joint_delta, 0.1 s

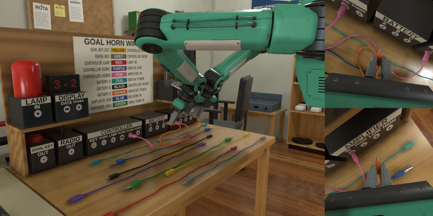R joints 94 23 -119 101 -124 67 -65, 639 -101 82, 48 -11 -87, -38 -92 -9, 11. L joints 93 26 -116 104 -127 66 -71, 632 97 87, 49 6 -87, 27 -96 8, 11. Torso joints 658. Base. Camera -57 955 359, 64 -74 -19, -76 -65 0

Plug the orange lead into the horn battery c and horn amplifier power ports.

R499515491492482434417489 L493476503471499448428489 B500500500
